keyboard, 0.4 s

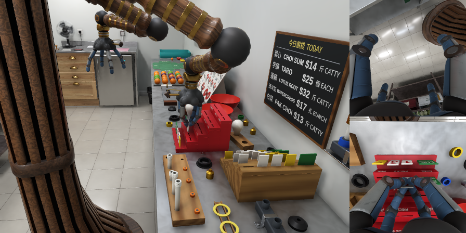R 78 500 1095, -2 100 2, 63 0 77, 6, tips 0 -12 178, 11 -1 178, -1 13 178, -13 1 178. L -413 325 1502, 0 100 0, 50 0 -87, 195, tips 0 110 179, 110 0 179, 0 -110 179, -110 0 179. Base. Camera 602, 1 39 92, 100 -2 0

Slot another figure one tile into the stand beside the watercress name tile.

R> d1 f9 x6
